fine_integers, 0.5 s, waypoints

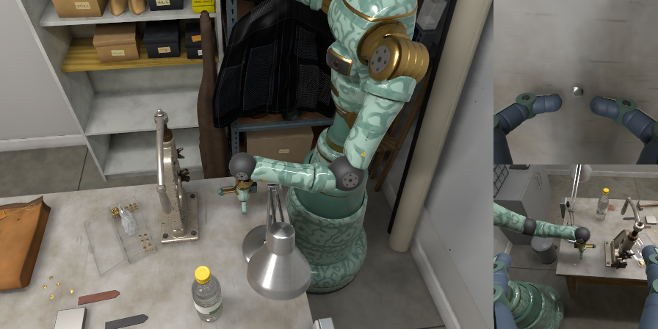R 358 -89 562, 0 87 -50, 100 2 5, 83, tips 0 -50 96, 0 49 97. L 386 207 7, 0 0 -100, -9 -100 0, 16, tips 0 14 84, 0 -13 85. Camera 489 750 832, -13 -64 -76, -98 20 1
35785,-8906,56165,-15516,-16298,-9440,8320,0,-4950,9645,0,4899,9687,38607,20717,723,-31382,1398,-72,1617,0,1384,8429,0,-1324,8485

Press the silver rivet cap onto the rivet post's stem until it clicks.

35792,-8892,56158,-15521,-16294,-9460,8320,0,-4950,9645,0,4898,9687,38535,20730,-448,-31382,1404,-65,1628,0,1364,8366,0,-1392,8457
